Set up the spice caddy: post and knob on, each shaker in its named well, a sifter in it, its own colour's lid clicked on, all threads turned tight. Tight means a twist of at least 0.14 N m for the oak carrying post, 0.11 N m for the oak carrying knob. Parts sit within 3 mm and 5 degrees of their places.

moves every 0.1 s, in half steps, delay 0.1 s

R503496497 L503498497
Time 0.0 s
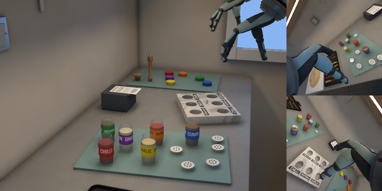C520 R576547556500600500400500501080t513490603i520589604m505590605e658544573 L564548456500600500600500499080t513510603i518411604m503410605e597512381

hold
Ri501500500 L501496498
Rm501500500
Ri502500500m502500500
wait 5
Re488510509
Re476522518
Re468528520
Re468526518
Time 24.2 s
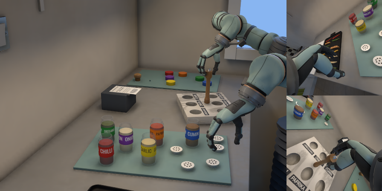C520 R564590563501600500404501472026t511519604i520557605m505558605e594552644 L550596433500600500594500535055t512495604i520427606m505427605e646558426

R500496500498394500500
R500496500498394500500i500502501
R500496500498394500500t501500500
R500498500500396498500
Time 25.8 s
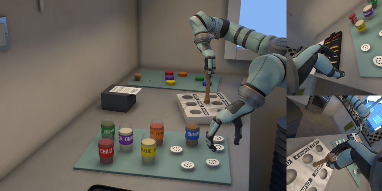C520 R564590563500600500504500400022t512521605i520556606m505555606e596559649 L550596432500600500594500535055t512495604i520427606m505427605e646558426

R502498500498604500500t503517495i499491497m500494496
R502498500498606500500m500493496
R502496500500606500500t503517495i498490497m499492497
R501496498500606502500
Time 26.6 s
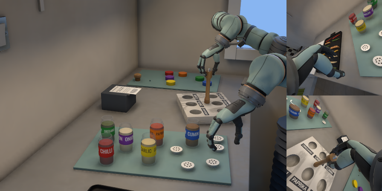C520 R564590563501600499400501498019t511522604i520555605m505554605e591550639 L550596433500600500594500535055t512495604i520427606m505427605e646558426

R502494500503562503500
hold
hold
hold
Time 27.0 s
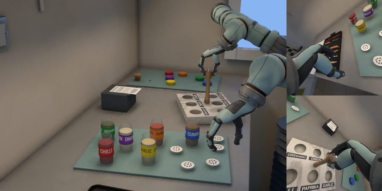C520 R564590563500600500410500544019t511522604i520555605m504554605e588541628 L550596432500600500594500535055t512495604i520427606m505427605e646558426

Rt504513497i499493498m500494498
R500496498500498500500t501504499i500498499m500498499
Rt500499500i500501500m500501500
R502496500500490500500t500499500i500502500m500502500
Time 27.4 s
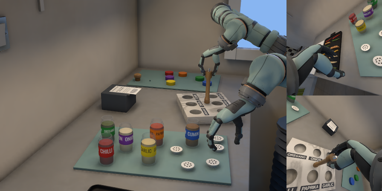C520 R564590563500600500410500543020t511522604i520555605m504554605e588541627 L550596433500600500594500535055t512495604i520427606m505427605e646558426

R502496500500454500500t500499500i500502500m500502500
R502496500500416500500t500498500i500503500m500502500
R503498503500400500500m500502500
R503498503500396500500t500498500
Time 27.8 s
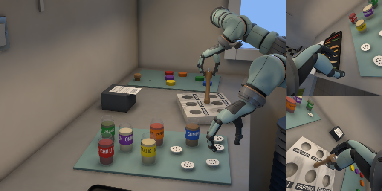C520 R564590562500600500401500511025t511519604i520557605m504557605e590547636 L550596432500600500594500535055t512495604i520427606m505427605e646558426

R502496501500394500500t501500500i500502500m500502500
R500496500498394500500i500501500
R500496500498394500500m501501500
R500496500498394500500t501501500
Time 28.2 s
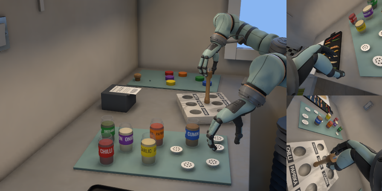C520 R564590563500600501423501437028t511518604i520559605m504559605e599555650 L550596433500600500594500535055t512495604i520427606m505427605e646558426

R502496500498394499500
R502496500500396498500
R502498500500396500500t501500500
R502498500498402500500
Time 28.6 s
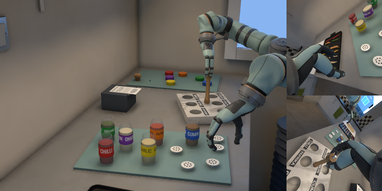C520 R564590563500600500481500402028t512519604i520560605m505560605e597559650 L550596433500600500594500535055t512495604i520427606m505427605e646558426

R502496500498438500500
hold
hold
hold
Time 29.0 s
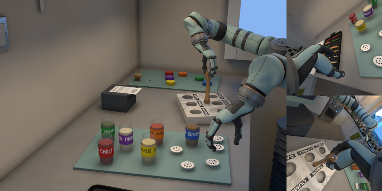C520 R564590563500600499537499407028t513519604i520560605m505560605e590563644 L550596432500600500594500535055t512495604i520427606m505427605e646558426

Rt500503500i500497500m500497500
R502500500500510500500t500505500i500495500m500495500
R502500500502548500500i500495500m500495500
R502496501502586500500t500499500i500495500m500494500
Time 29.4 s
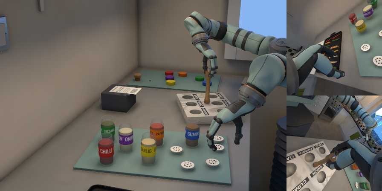C520 R564590563500600499535499406024t513521605i520557605m505557605e591563644 L550596433500600500594500535055t512495604i520427606m505427605e646558426

R504496501500600502500t501506499i499497499m500498499
R504496501499604502500t502512497i499495498m500496498
R502496501498604500500t503518495i499493498m500494497
R502498500498604500500i499493498m500493497
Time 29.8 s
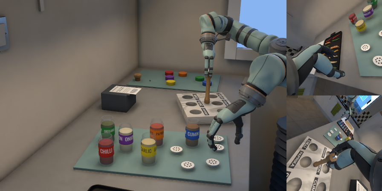C520 R564590563500600501465501406021t512522605i520556605m505555606e600557651 L551596433500600500594500535055t512495604i520427606m505427605e646558426

R502496500500606500500t503517495i499491498m499492497
R501496498500606500500
R501496498500606502500e447476435
R501496498502606501500
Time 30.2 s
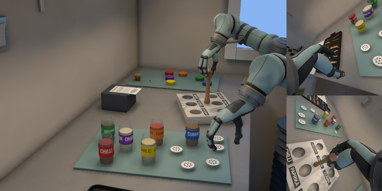C520 R564590563501600500409501459019t512523604i521555605m505555605e596554647 L550596433500600500594500535055t512495604i520427606m505427605e646558426

R501496498502606501500
R501496498502598501500
R502494500503560503500
R500494500503522503500
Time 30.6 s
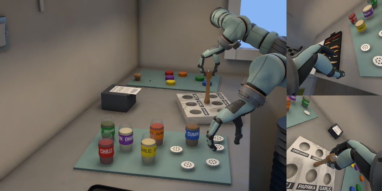C520 R564590563501600499406501535019t511523604i521555605m504555605e588544630 L550596433500600500594500535055t512495604i520427606m505427605e646558426

Rt506517495
hold
R502498501500500500500
R502498500
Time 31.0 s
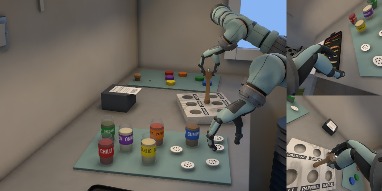C520 R564590563499600500410500544019t512522604i521555605m504554605e587542627 L550596433500600500594500535055t512495604i520427606m505427605e646558426

hold
hold
R500496498502498500500t504515496i498493498m500494498
R500496498502496500500t501506499i499497499m500498499
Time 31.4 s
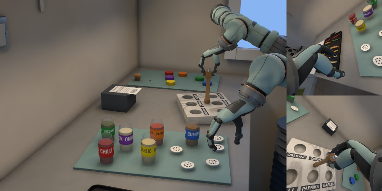C520 R564590563499600499410500544019t512522604i521555605m504554605e587542628 L550596433500600500594500535055t512495604i520427606m505427605e646558426

Rt500499500i500501500m500501500e501494498
R500496498500490500500t500499500
R501496498500454500500t501499500i501502500m500502500
R502498500500416500500t501499500i500503500m500502500
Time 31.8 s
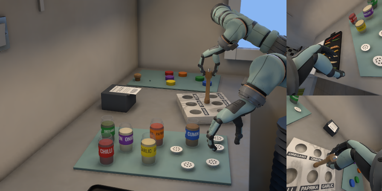C520 R564590563500600500407500536023t512520605i521556606m504556606e588541628 L550596432500600500594500535055t512495604i520427606m505427605e646558426

R503498503500398500500t501497500i500503500m500502500
R503496505500396500500
R503496503500394500500
R502496500500394500500t500501500i500501500m500501500
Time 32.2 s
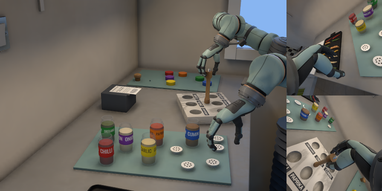C520 R564590563501600501407501462028t513518605i521559605m504558606e594552644 L550596433500600500594500535055t512495604i520427606m505427605e646558426

R500496500498394500500t500501500m501501500
R500496500498394500500
R500496500498396499500i499500500
R500496500500396498500
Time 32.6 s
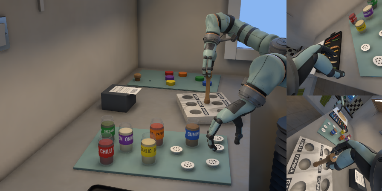C520 R564590563500600501462501407028t513519605i521560606m505559606e601556652 L550596433500600500594500535055t512495604i520427606m505427605e646558426

R502498500500394500500
R501498498498402500500
R502496500498438500500
R504496499500478500500
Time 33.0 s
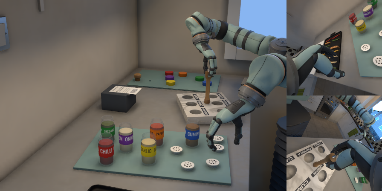C520 R564590563500600499534499406028t513519605i520560605m505559606e592562645 L550596433500600500594500535055t512495604i520427606m505427605e646558426

hold
hold
R502498501500502500500t500504500i500497500m500496500
R500498502500512500500t500506500i500494500m500494500
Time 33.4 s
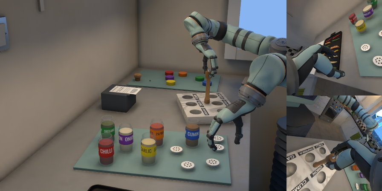C520 R564590563500600499538499407028t513519605i520559605m505559606e590562644 L550596433500600500594500535055t512495604i520427606m505427605e646558426

R500498500500548502500
R502498500502584501500t500501500i500499500m500499500
R504496501500602500500t501507498i499497498m500498498
R504496501498606500500t502513496i499494498m500495497
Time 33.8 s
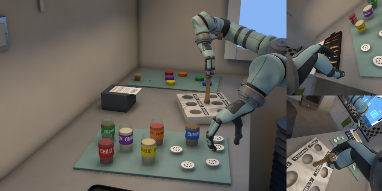C520 R564590563500600501494501400022t512521605i520557606m505556606e595560648 L550596433500600500594500535055t512495604i520427606m505427605e646558426

R502496501498604500500t503517495i499491498m500493497
R502496500500604500500
R503496497500604502500m499492497
R503496497500606502500i499491497e457480451
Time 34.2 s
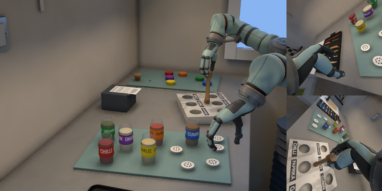C520 R564590563501600500425501434020t512523604i520556606m506555605e600556651 L550596433500600500594500535055t512495604i520427606m505427605e646558426

R501496498500606502500t504516495
R501496498500606502500
R501496498502606500500i498492498m500494498
R501496498502598501500
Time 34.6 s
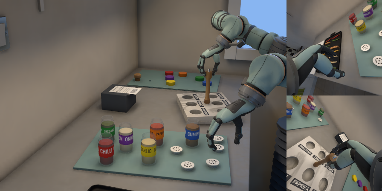C520 R564591563501600499400501508019t511522604i521555605m504554604e591550639 L550596433500600500594500535055t512495604i520427606m505427605e646558426

R501494498503560503500
R500494498502522501500
Rt506517495
hold
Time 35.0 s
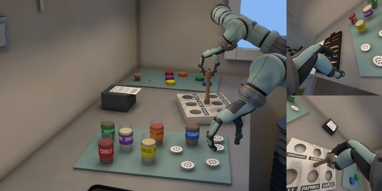C520 R564590563500600499410500544019t510522604i520555605m504554605e588542628 L550596432500600500594500535055t512495604i520427606m505427605e646558426

R502498500500500500500
hold
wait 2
R500496498502498500500t505515496i499493498m501496498
R500496498502496500500t502506499i500497499m500498499
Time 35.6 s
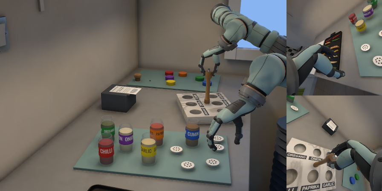C520 R564591563500600499410500544019t511522604i520555605m504554605e588542628 L550596433500600500594500535055t512495604i520427606m505427605e646558426

R500496498502496500500t500499500i500501500m500501500
R500496498502488500500t500499500i500501500
R501496498502454500500t500499500i500502500m500502500
R502496500500416500500t501499500i500503500m500502500
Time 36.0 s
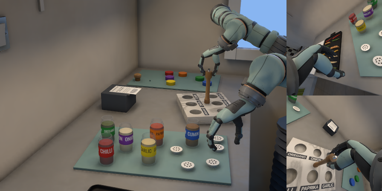C520 R564590563500600500408500540023t510520604i520556605m504555605e588542629 L550596433500600500594500535055t512495604i520427606m505427605e646558426

R503498503500398500500t501498500i500503500m500502500
R503496503500394500500
R502496501500394500500m500502500
R500496500500394500500
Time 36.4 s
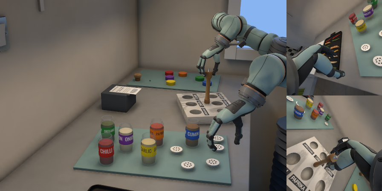C520 R564590563501600500404501471027t511518604i520559605m504558605e594553644 L550596433500600500594500535055t512495604i520427606m505427605e646558426

R500496500498394500500t501501500m501501500
R500496500498396500500m501501500
R500496500498396499500
R502498500498394499500
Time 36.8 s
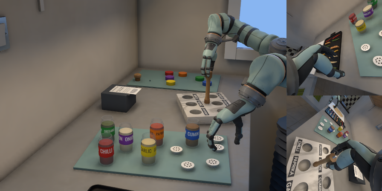C520 R564590563500600501445501417028t512518604i520559605m505559605e600557652 L550596433500600500594500535055t512495604i520427606m505427605e646558426

R502498500500394500500
R502496500500402500500
R501496498500438500500
hold
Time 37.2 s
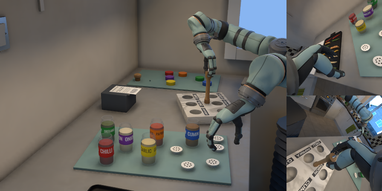C520 R564590563501600500529500404028t512519604i520560605m505559605e592563645 L550596433500600500594500535055t512495604i520427606m505427605e646558426

hold
hold
R502498501500500500500
hold
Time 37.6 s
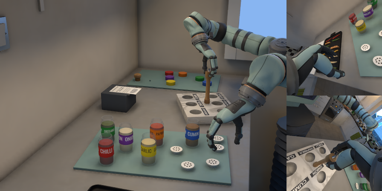C520 R564590563500600500538500407028t512519604i520560605m505559605e590564644 L550596433500600500594500535055t512495604i520427606m505427605e646558426

Rt500505500i500495500m500495500
R502498500500504500500
R502498500500528502500t500505500i500495500
R502498501500568502500t500501500i500499500m500499500e537476532
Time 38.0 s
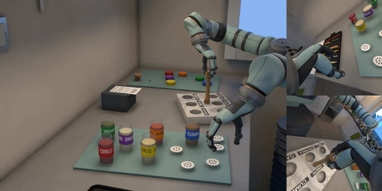C520 R564590563501600500537499407023t512521605i520557606m505556605e590564644 L550596432500600500594500535055t512495604i520427606m505427605e646558426

R504498501500594500500t501507498i499496499m500498499
R504496501500604500500t503513496i499493498m500495498
R502496500498604500500t503517495i498491497m500493497
R502496500498604500500
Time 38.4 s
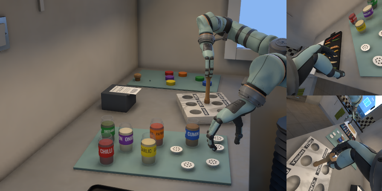C520 R564591563500600501475501403021t511522604i520557606m505555605e599558651 L550596433500600500594500535055t512495604i520427606m505427605e646558426

R504496499500606500500t504517495i499491497
R503496497500606502500
R501496498500606502500i499491498
R501496496500606502500
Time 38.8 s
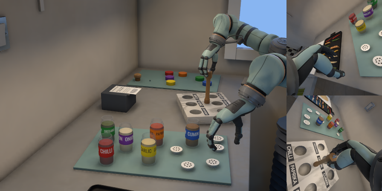C520 R564591563501600500419501442019t511523604i520556605m506554605e597555648 L550596433500600500594500535055t512495604i520427606m505427605e646558426

R501496496500606502500
R501496496502606501500e465434410
R499494496502582501500
R500494498503540503500
